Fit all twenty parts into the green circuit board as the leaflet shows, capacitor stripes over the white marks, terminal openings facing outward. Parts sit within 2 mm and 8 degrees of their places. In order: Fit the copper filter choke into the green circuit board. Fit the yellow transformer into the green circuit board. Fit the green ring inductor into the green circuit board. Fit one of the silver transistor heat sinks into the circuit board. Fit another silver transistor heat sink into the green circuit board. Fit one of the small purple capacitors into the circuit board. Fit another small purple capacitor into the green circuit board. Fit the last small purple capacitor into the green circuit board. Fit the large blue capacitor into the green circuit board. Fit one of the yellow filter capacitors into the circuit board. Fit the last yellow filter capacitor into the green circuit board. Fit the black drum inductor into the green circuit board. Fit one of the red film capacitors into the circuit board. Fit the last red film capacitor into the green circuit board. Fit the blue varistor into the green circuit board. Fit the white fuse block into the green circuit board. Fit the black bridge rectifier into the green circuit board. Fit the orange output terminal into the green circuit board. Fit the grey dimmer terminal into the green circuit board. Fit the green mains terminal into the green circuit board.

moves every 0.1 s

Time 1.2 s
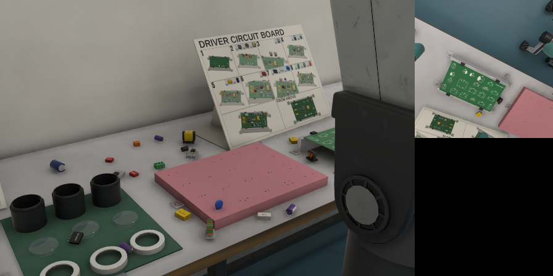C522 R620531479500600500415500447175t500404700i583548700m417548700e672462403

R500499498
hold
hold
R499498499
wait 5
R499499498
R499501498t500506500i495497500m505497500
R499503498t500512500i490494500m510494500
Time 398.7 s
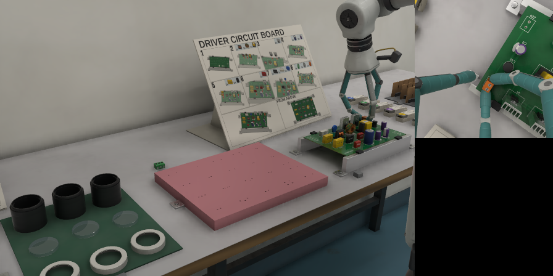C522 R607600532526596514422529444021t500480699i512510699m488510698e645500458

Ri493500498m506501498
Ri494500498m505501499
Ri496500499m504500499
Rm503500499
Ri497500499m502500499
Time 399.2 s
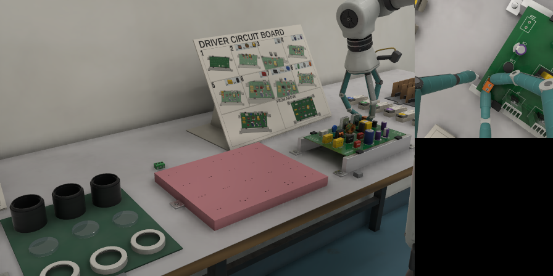C522 R608599532526596514422529444021t500480700i512510699m487510699e645500458

Ri498500499
Rt500498500i501501500m499501500
R499499499i502501500m498501500
Ri503501500m497501500
R499499500i503500500m496500501
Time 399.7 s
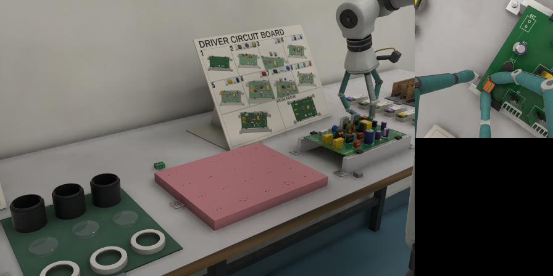C522 R607600532526596514422529444026t500478700i514511699m485511698e645500458

Ri504500501m496500501
hold
hold
R500490498
R500480498e503501497
R500468497e506500494
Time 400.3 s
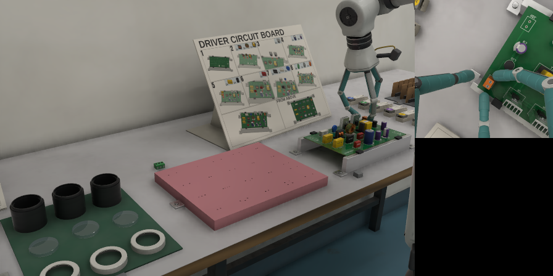C522 R607597533526596514422529444030t500478700i518511699m482511699e645500458

R499461494t500501500e507501494
R497466485499498501500t500506498i494496498m506496498
R494475474498496502500t500502500i499499500m501499500
R491489458496494503500
R488498446495492505500
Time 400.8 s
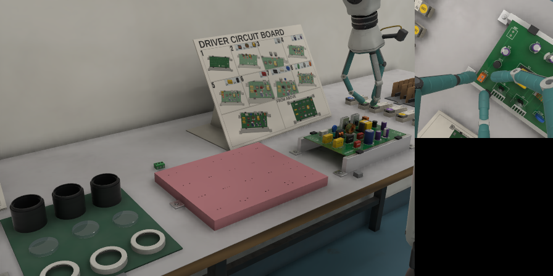C522 R605585525523596513424527441025t500481699i516509699m484509699e651499452

R486505436494491506500t500499500e522498474
R485507430493490507500e522499472
R484507427493489507500e523500470
R484507426493489507500e520499471
R484507428494489507500e518499472
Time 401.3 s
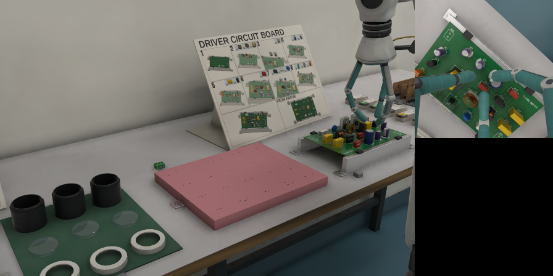C522 R598589495513599508432514428026t500480699i517510699m483510699e661497440

R485507431494490507500e516500473
R483506443495491507500e512501479
R481505456495492506500e507503489
R477508471496493505500
R475512482497494504500
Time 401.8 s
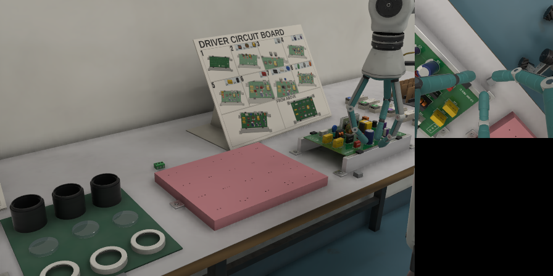C522 R590592472503600502442503419026t500480699i517510699m483510699e666497432

R479522491498495503500
R487529496
R495531498499499501500e494507511
R498527499
R499517499
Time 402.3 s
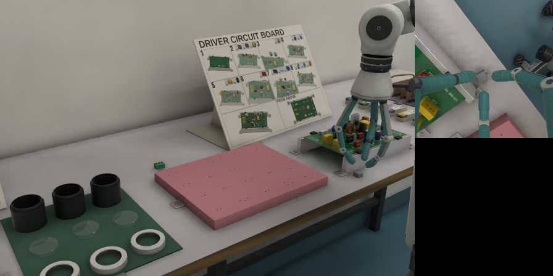C522 R585603470500600500445500416026t500480699i517510699m483510699e662500438

hold
hold
hold
hold
R500505499
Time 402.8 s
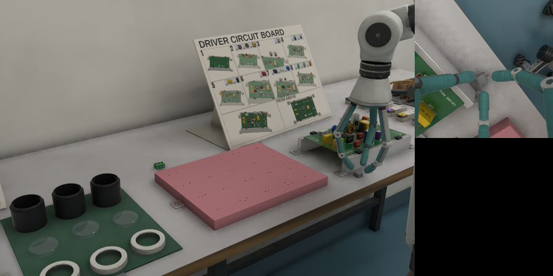C522 R584606470500600500445500416026t500480699i517510699m483510699e662500439

R500511499
R500513499500501500500
R499512499t500503500i498499500m502499500
R499507499t500505500i496498500m504498500
hold
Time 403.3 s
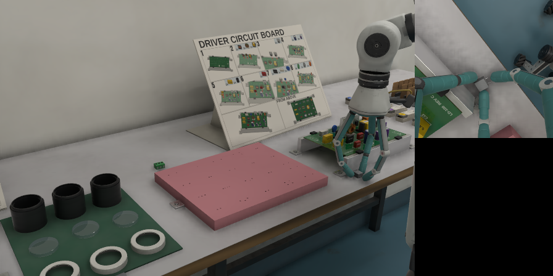C522 R584611470500600500445500417022t500483699i515509699m485509699e660500441

Rt500505500i496498500m504498500
Rt500501500i499500500m500499500
Rt500502499i498499499m502498499
Rt500502499i498498499m503498499
hold
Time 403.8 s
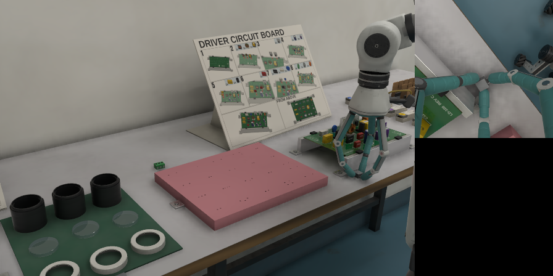C522 R584611470500600500445500417016t500486699i512507699m487508699e660500441

hold
R500493499
R500486499
R499478498e505500492
R496474497i499501500m502497500
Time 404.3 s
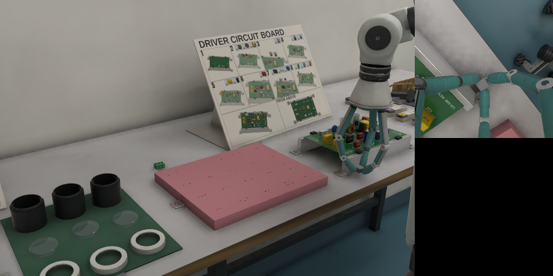C522 R584606469500600500445500417015t500486699i511506699m488508699e661500440

R488478493500499500500
R478485489500498500500
R463491482500497500500i499499500
R452494477500496499500e472508538
R446494473500495500500e463510543
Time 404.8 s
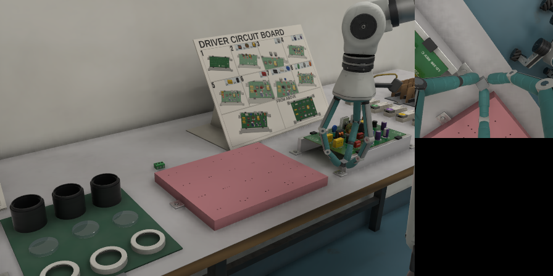C522 R574601464500600500447500415015t500486699i511506699m488508700e656501446

R445495475500495500500e460509544
R448495483500496500500e456509542
R452495492500497500500
R458495503499498500500
R465497509
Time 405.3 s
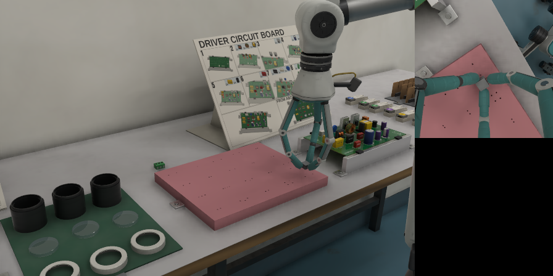C522 R550599459501600500452500412014t500486699i510506699m488508700e637505464

R475502510500499501500
R485506506
R494506503
hold
R500500499
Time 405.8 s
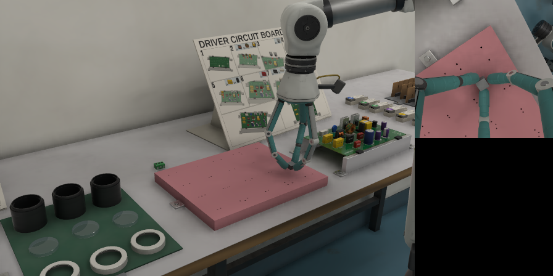C522 R545601462500600500453500412014t500486699i510506699m488508700e630505469

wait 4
R501499498
hold
hold
hold
R500502500497500497500
R499505501493500495500
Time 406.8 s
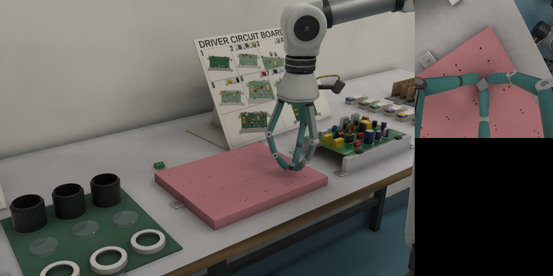C522 R545601462501600498453499412014t500486699i510506699m488508700e630505469

R498509501492500495500
R499509501494500496500
R500506500
R500502499499500499500t500501500m502498499
Rm501499500
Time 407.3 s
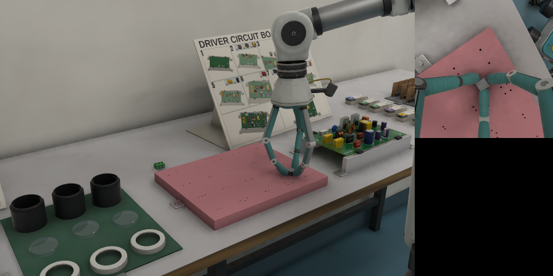C522 R545605462506599491453495412015t500486699i510506699m488508700e625506472

Rt500499500i501500500m499500500
Rt500499500i501501500m498501500
Rt500498500i502502500
Rt500497500i503502500m497502500
Rt500497500i504502500m496502500
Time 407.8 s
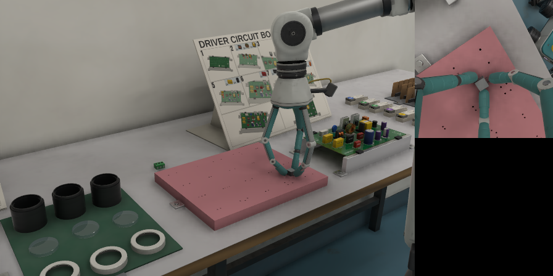C522 R545605462506599491453495412020t500482699i513508699m486509700e625506472

Rm496502500
Rm496502500
hold
hold
R501494499m499501501
R501489499
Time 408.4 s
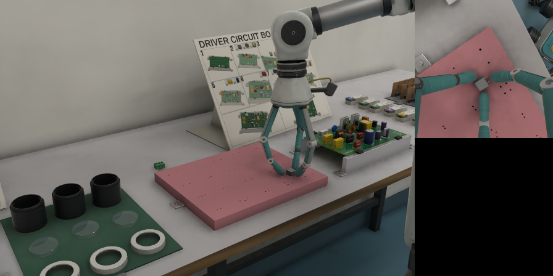C522 R545604462506599491453495412026t500481699i515509699m481511700e625506472

R500485499i501501500m501500500
R500485498t500499500m501499499
Ri502501500m501499499
Rm501499500
R500497499
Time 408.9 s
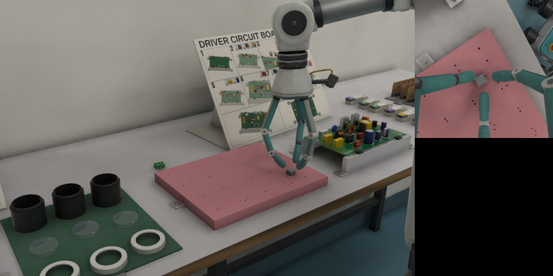C522 R545600462506599491453495412027t500480699i517510699m482511699e627505471

R500498499
Ri500500501
hold
R501496499500499500500
R501492499500497500500
R500491499500490501500
R501495500500481503500
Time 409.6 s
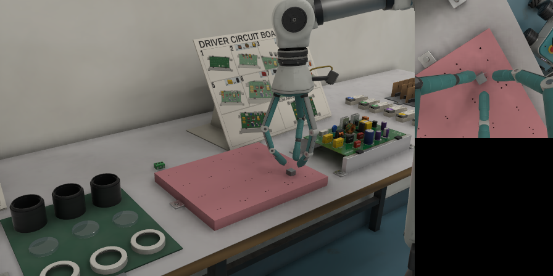C522 R545598462506599491455495411027t500480699i517510700m483510700e627505471

R501499501501472504500
R501502503502466505500
R499502503502462505500
R498502503502461504500
R498502502503460504500
